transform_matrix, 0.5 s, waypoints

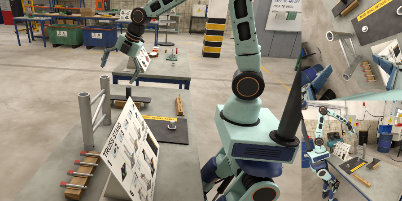R 555 -144 353, 40 -9 -91, -90 14 -41, 138. Base. Camera 322 783 671, 7 -90 -42, -99 -10 4
matrix: -0.165 -0.900 0.403 0.555 -0.986 0.141 -0.090 -0.144 0.024 -0.412 -0.911 0.353; gripper: 0.138
base: 0.000 0.000 0.000

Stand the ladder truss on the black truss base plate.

matrix: -0.130 -0.870 0.476 0.582 -0.989 0.077 -0.130 -0.141 0.076 -0.488 -0.870 0.365
